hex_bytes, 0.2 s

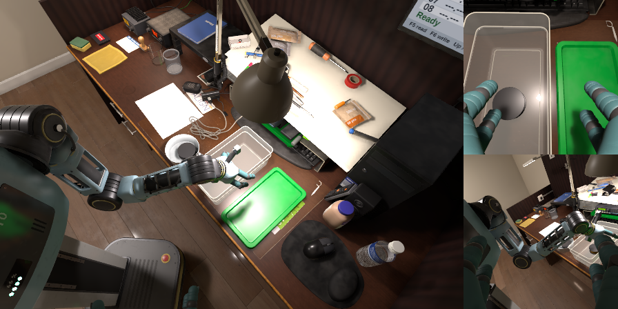R -127 427 -8, -23 19 96, 92 38 14, 112, tips 19 -66 131, 19 66 131, -19 66 131, -19 -66 131. L 17 751 384, 45 80 41, 67 0 -74, 93, tips 19 55 131, 19 -54 131, -19 -54 131, -19 54 131. Camera 900, 0 86 51, 100 1 0

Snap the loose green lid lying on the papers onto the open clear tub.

80080080080080080000080080080080080080080080080080080080081CA3D86E7F58308132AF800800800800800800800800800800800800
